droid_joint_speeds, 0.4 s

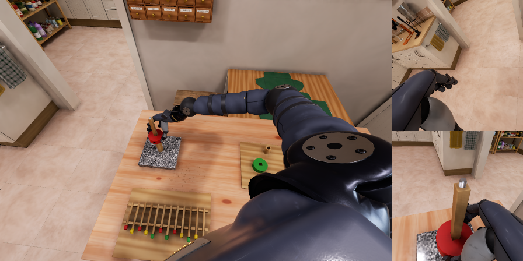R joints 52 48 -80 85 82 -24 24, 567 -152 151, -13 49 -86, 97 25 0, 59, tips 15 10 124, 24 84 125, 6 84 125, -10 43 56, -22 42 51. L joints 55 68 -20 112 70 -97 28, 497 384 506, 0 0 -100, -100 0 0, 96, tips 15 12 123, 21 -106 124, 4 -106 125, -13 -107 122, -28 -104 102. Torso joints 807. Base. Head -35 53. Camera 111 -42 770, 49 -35 -80, -58 -81 0

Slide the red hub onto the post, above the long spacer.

[-0.06, -0.07, 0.00, -0.13, 0.09, 0.04, -0.18, 0.53, 0.000, 0.000, 0.000, 0.000, 0.000, 0.000, 0.000, 0.000, 0.000, 0.000, 0.000, 0.000, 0.000, 0.000, 0.000, 0.00, 0.00, 0.00, 0.00, 0.00, 0.00, 0.00, 0.00, 0.000, 0.000, 0.000, 0.000, 0.000, 0.000, 0.000, 0.000, 0.000, 0.000, 0.000, 0.000, 0.000, 0.000, 0.000, 0.000, 0.000, 0.000, 0.000, 0.00, 0.00]
